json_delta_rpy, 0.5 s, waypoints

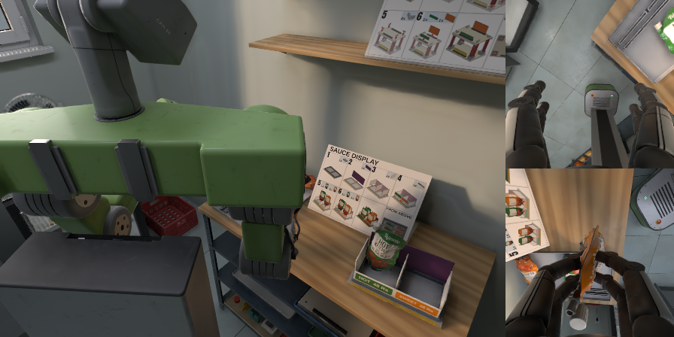R 543 -248 230, 15 -1 -99, -76 63 -12, 2, tips 19 -7 145, 18 12 145, -18 8 145, -18 -10 145. L 612 173 279, 0 0 -100, 0 -100 0, 126, tips 18 74 147, 18 -74 147, -18 -74 147, -18 74 147. Base. Camera -360 -237 931, 83 11 -54, 9 -99 -5

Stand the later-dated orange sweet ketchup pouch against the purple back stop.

{"right": {"position": {"x": -72.9, "y": -102.7, "z": 17.4}, "rotation": {"roll": -3.8, "pitch": -1.7, "yaw": 2.4}, "grip": 0.00, "thumb": {"thumb_x": -1.0, "thumb_y": 11.5, "thumb_z": -5.8}, "index": {"index_x": 0.0, "index_y": -19.4, "index_z": -9.1}, "middle": {"middle_x": 0.0, "middle_y": -18.9, "middle_z": -10.0}, "ring": {"ring_x": 0.0, "ring_y": 19.4, "ring_z": -9.1}}, "left": {"position": {"x": -0.2, "y": -0.1, "z": 0.1}, "rotation": {"roll": 0.0, "pitch": -0.1, "yaw": 0.0}}, "base": {"forward": 0.0, "left": -0.3, "turn_left": 0.0}}
